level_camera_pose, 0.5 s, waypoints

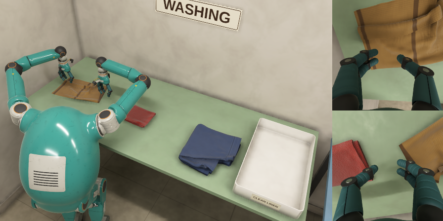R -360 1208 1545, 0 100 -1, -76 0 65, 42, tips 0 -30 146, 12 29 147, -12 29 147. L -643 1205 1681, -2 99 11, 85 7 -52, 42, tips 0 30 146, 12 -29 146, -12 -29 146. Base. Camera 1297, 2 66 75, 100 -3 0
R410802636500600499424500565042t500500500i500500500m500500500 L339801670498599511585507448042t500500500i500500500m500500500 B500500500

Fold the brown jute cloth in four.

R385811636500600499403500525042 L322812658501600500595499468042t500500499i500499500
